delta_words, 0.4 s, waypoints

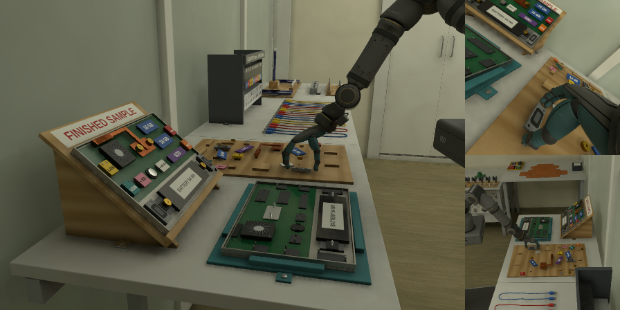R 184 340 988, -6 97 -23, -97 0 26, 61, tips 12 2 104, 18 76 105, 4 77 105. Base. Camera 1124, 0 30 95, 100 1 0

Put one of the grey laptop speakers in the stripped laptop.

R down 2 near 1 ccw 1 close 10t500505500i500494500m499495500 B500500500
